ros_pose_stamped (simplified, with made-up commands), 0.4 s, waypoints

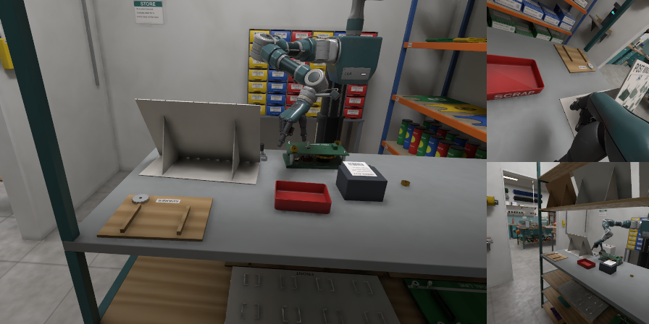R 574 -374 131, 1 -1 -100, 52 -85 1, 71, tips 15 -11 123, 16 105 124, 6 45 77, -10 40 66, -21 39 59. Base. Camera 1528 -601 455, -92 5 -39, 5 100 2
pose: {position: {x: 0.5741, y: -0.3738, z: 0.1305}, orientation: {x: 0.963, y: 0.271, z: 0.002, w: 0.004}}
gripper: {position: 0.0709}
thumb: {thumb_x: 0.0153, thumb_y: -0.0110, thumb_z: 0.1234}
index: {index_x: 0.0160, index_y: 0.1052, index_z: 0.1240}
middle: {middle_x: 0.0061, middle_y: 0.0445, middle_z: 0.0770}
ring: {ring_x: -0.0099, ring_y: 0.0404, ring_z: 0.0659}
little: {little_x: -0.0213, little_y: 0.0392, little_z: 0.0593}
base: {forward: 0.0000, left: 0.0000, turn_left: 0.000}

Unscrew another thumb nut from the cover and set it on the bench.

pose: {position: {x: 0.5683, y: -0.3689, z: 0.1306}, orientation: {x: 0.964, y: 0.266, z: 0.002, w: 0.003}}
gripper: {position: 0.0586}
thumb: {thumb_x: 0.0153, thumb_y: -0.0010, thumb_z: 0.1241}
index: {index_x: 0.0153, index_y: 0.0945, index_z: 0.1248}
middle: {middle_x: 0.0065, middle_y: 0.0439, middle_z: 0.0755}
ring: {ring_x: -0.0100, ring_y: 0.0404, ring_z: 0.0654}
little: {little_x: -0.0210, little_y: 0.0391, little_z: 0.0593}
